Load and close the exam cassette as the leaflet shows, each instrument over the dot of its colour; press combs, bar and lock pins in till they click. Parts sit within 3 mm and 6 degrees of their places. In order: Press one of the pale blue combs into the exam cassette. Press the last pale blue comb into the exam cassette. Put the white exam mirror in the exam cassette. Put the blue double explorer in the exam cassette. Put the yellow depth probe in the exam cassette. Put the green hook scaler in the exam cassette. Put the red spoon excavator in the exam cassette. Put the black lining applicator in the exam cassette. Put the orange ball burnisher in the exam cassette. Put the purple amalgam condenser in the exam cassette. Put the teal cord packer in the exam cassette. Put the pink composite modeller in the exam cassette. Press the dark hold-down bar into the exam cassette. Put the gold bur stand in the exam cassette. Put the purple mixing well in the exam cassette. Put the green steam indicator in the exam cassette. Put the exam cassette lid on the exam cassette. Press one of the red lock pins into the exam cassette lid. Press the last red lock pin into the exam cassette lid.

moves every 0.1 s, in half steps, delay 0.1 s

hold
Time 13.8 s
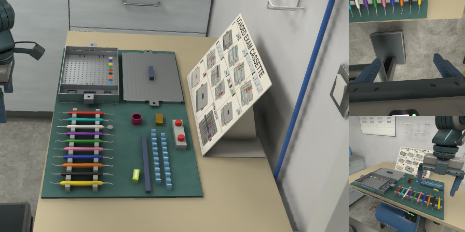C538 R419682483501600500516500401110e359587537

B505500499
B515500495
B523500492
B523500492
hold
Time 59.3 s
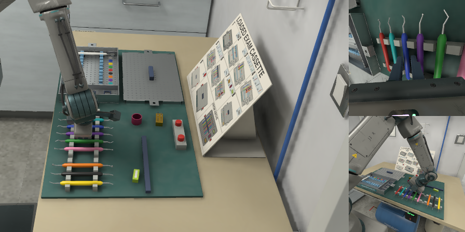C538 R457732531494581558510558419016e423615534

R501488503469500496500
R498488504466500497500
R499490502466500497500
R499490502464500496500
R500490504464500496500
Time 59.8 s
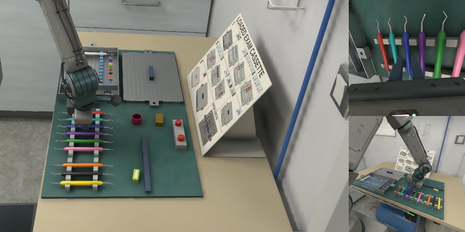C538 R458729531496592539511539409016e416607544

R498490504464500496500
R499492502464500496500
R501490503464500496500
R501492503473500496500
hold
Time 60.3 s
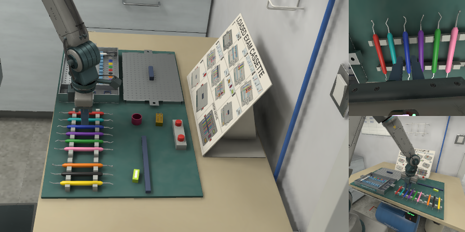C538 R458727532500600509512509401016e407603559

hold
R501500498
hold
hold
R519500502500500500504e511510514
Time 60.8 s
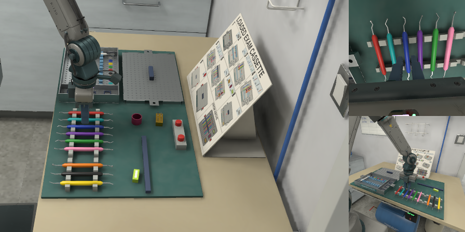C538 R458726532501600500512500401016e406602561

R538500505e523520518
R549502508e527522513
R548502506
R541500502
R532500502
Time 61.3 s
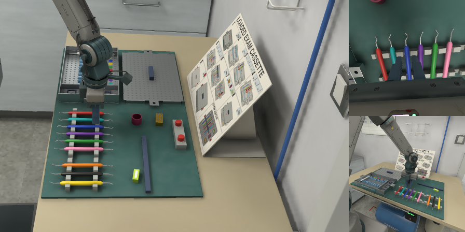C538 R466726533501600500512500401020e411607564

R519500502
hold
hold
hold
R500512500500498500500
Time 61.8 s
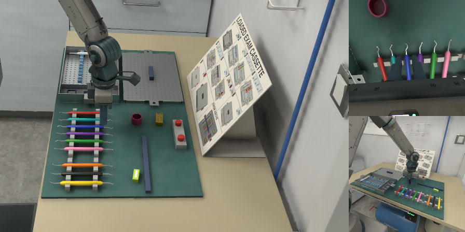C538 R471726533501600500512500401020e413609564

R500524500
R500528500
R500524500
R500520500
R500516500
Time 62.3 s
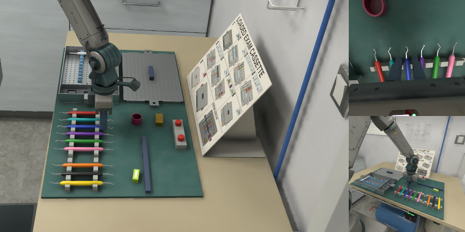C538 R471731533501600500513500401020e416611564

hold
hold
hold
R500500500500500500480
hold
hold
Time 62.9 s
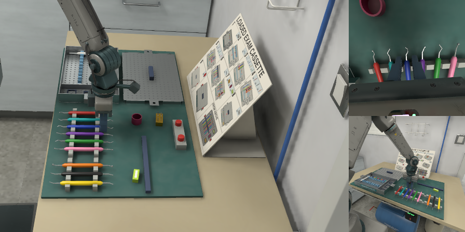C538 R471733533501600500513500401011e417612564

hold
R500486500
R499460502
R497440521
R493436552499500497500
R491450582
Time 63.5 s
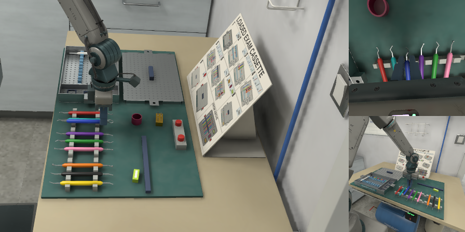C538 R471726535501600500512500401010e413608565

R489468601499500497500e450482545
R488484608501500498500e457490548
R486494611502500496500e462496546
R486498611502500496500
R486500611502500496500
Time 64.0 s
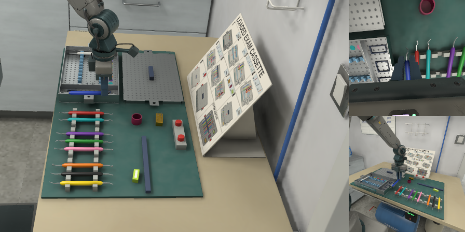C538 R468718560504600500512500401010e400604575

R488500612500500496500
R486500611500500496500
R485500613502500496500
R486500611502500496500e473514547
R486502611502500496500e473518551
